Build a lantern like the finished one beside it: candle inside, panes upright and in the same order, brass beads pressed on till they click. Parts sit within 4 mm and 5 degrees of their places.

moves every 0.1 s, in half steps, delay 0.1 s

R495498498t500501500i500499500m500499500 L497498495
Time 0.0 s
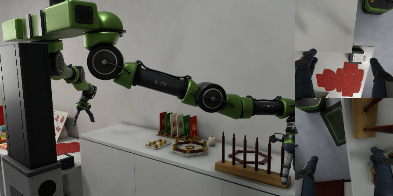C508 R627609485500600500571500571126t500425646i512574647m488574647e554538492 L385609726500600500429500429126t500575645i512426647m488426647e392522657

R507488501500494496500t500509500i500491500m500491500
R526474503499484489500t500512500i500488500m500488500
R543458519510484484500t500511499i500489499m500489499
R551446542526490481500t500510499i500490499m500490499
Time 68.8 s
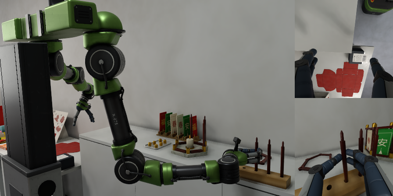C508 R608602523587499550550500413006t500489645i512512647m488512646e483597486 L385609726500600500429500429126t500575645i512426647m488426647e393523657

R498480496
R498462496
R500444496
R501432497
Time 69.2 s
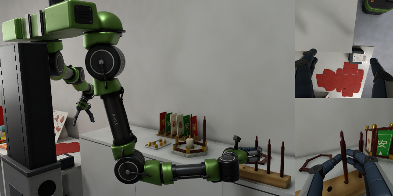C508 R608598523587500550550500413006t500489645i512512647m488512646e482597486 L385609726500600500429500429126t500575645i512426647m488426647e393523657

R501428497
R499442498
R499464498
hold
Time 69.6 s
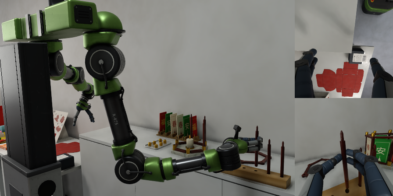C508 R608588523587500550550500413006t500489645i512512647m488512646e483597486 L385609726500600500429500429126t500575645i512426647m488426647e393523657

hold
hold
hold
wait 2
R483496515500496500500
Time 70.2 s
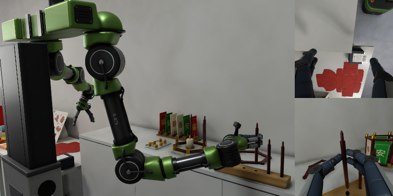C508 R608587523587499550550500413006t500489645i512512647m488512646e483597486 L385609726500600500429500429126t500575645i512426647m488426647e393523657

R463494538500490500500
R437488566501484497500
R420484588501478497500
R407484603501474497500
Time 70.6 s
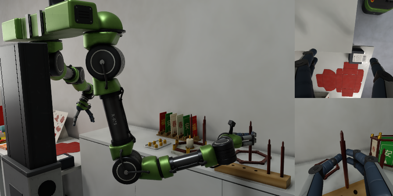C508 R600585533583499556556500417006t500489645i512512647m488512646e478598487 L385609726500600500429500429126t500575645i512426647m488426647e393523657

R402482610501472497500
R399484613501470497500
R400484615501470497500
R403484616501468497500i500486494
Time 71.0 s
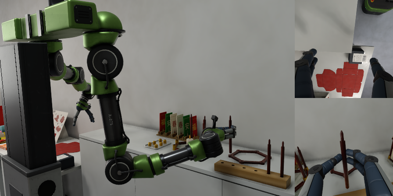C508 R584582552573498568568499427006t500489645i512512647m488512646e471599488 L385609726500600500429500429126t500575645i512426647m488426647e393523657

R406484617501468497500
R409484620501466497500
R413484622501466497500
R416484625501466497500t500515494
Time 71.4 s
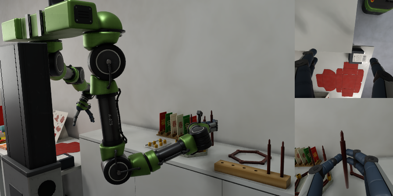C508 R569580572560497580580498440006t500489645i512512647m488512646e470599489 L385609726500600500429500429126t500575645i512426647m488426647e393523657

R419486626502466499500
R422486629502466499500
R423486631502466499500
R427486633502466499500
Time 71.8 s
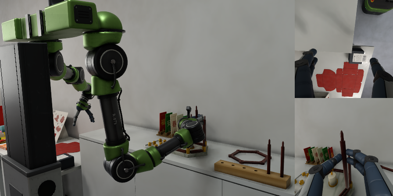C508 R556578594544496590590498456006t500489645i512512647m488512646e475598492 L385609726500600500429500429126t500575645i512426647m488426647e393523657

R429488634501468502500
R431492633501468502500
R435498632500470504500
R443506616497472504500
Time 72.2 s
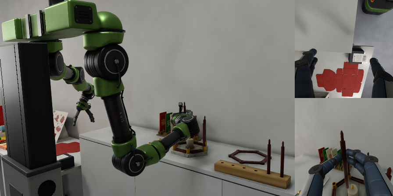C508 R545577617528495596596499472006t500489645i512512647m488512646e483596502 L385609726500600500429500429126t500575645i512426647m488426647e393523657

R453516596495478504500
R468528562495484503500
R483534533495490503500
R492528511
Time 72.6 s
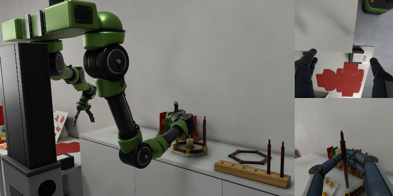C508 R539580630519498598598500481006t500489645i512512647m488512646e487594509 L385609726500600500429500429126t500575645i512426647m488426647e393523657

R498514501
hold
hold
hold
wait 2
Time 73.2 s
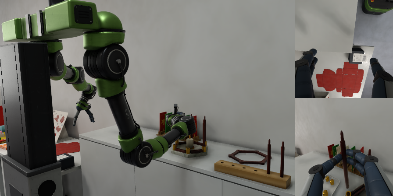C508 R538583631517499599599500483006t500489645i512512647m488512646e487593510 L385609726500600500429500429126t500575645i512426647m488426647e393523657

R501512497
R502524499
R502536499
R501538497
R500534496
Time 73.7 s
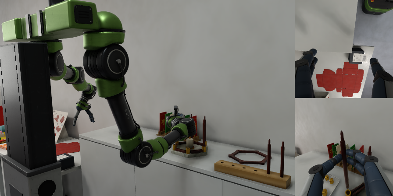C508 R539587631517499599599500483006t500489645i512512647m488512646e487593510 L385609726500600500429500429126t500575645i512426647m488426647e393523657

R500528496
R500522496
R501516497
R501510497
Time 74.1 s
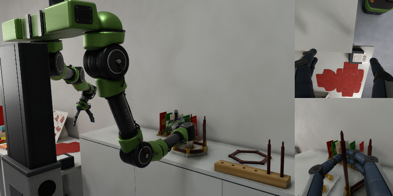C508 R539591631517499599599500483006t500489645i512512647m488512646e487594510 L385609726500600500429500429126t500575645i512426647m488426647e393523657

hold
hold
R498498496t500514493i500485493
hold
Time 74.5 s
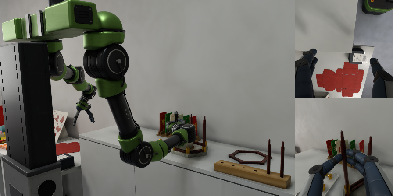C508 R539593631517499599599500483006t500489645i512512647m488512646e487594510 L385609726500600500429500429126t500575645i512426647m488426647e393523657

hold
hold
R501516497
R501530497
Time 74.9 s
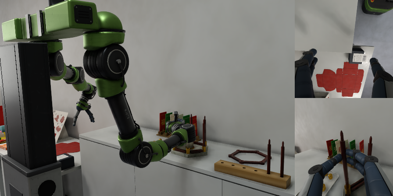C508 R539593631517499599599500483006t500489645i512512646m488512646e487594510 L385609726500600500429500429126t500575645i512426647m488426647e393523657

R501536497
R500530496
R500518496
hold
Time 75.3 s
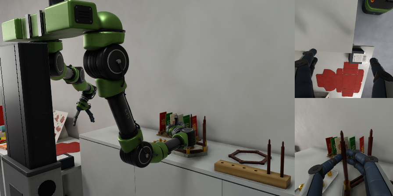C508 R539598631517499599599500483006t500489645i512512646m488512646e487593510 L385609726500600500429500429126t500575645i512426647m488426647e393523657

hold
hold
hold
Rt500507498i500492497m500493498
Rt500501500i500499500m500499500
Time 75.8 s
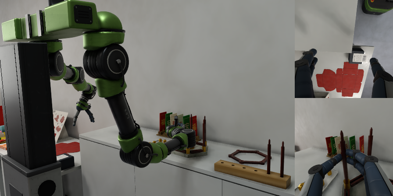C508 R539599631517499599599500483006t500488645i512512646m488512646e487593510 L385609726500600500429500429126t500575645i512426647m488426647e393523657

Rt500499500i500502500m500501500
Rt500498500i500503500m500503500
Rt500497499i500503499m500504499
Rt500492500i500507500m500508500
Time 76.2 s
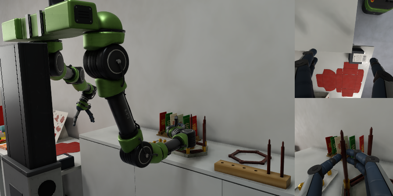C508 R539599631517499599599500483012t500486645i512515647m488515646e487593510 L385609726500600500429500429126t500575645i512426647m488426647e393523657

Rt500490500i500509500m500509500
hold
hold
Rt500498500
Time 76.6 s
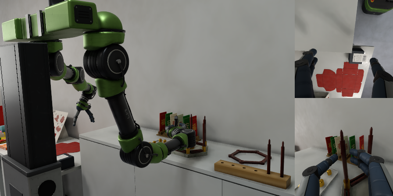C508 R539599631517499599599500483029t500477645i512523647m488523646e487593510 L385609726500600500429500429126t500575645i512426647m488426647e393523657

hold
hold
hold
hold
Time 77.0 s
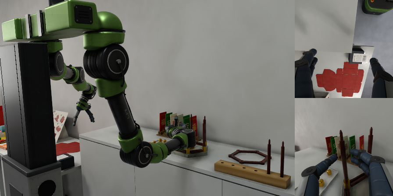C508 R539599631517499599599500483031t500475645i512524647m488524647e487593510 L385609726500600500429500429126t500575645i512426647m488426647e393523657

hold
hold
hold
hold
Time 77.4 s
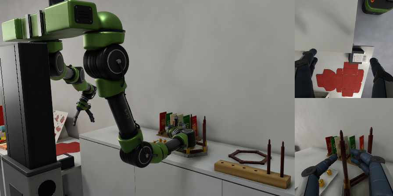C508 R539599631517499599599500483031t500475645i512524647m488524647e487593510 L385609726500600500429500429126t500575645i512426647m488426647e393523657

hold
R496486478
R495474458501500502500
R503466434503492505500
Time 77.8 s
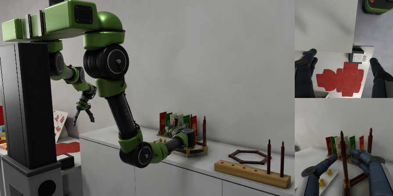C508 R538598630517499599599500483031t500475645i512524647m488524647e487594509 L385609726500600500429500429126t500575645i512426647m488426647e393523657

R517466416507482510500
R542474398512472510500
R564484380513468509500
R579494366515474499500
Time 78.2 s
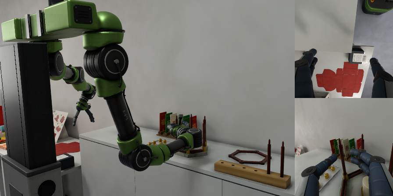C508 R543593614505496600600506495031t500475645i512524647m488524646e489594505 L385609726500600500429500429126t500575645i512426647m488426647e393523657

R585498359518486491500
R587502358522508485500
R588504362526530485500
R590508365524550490500
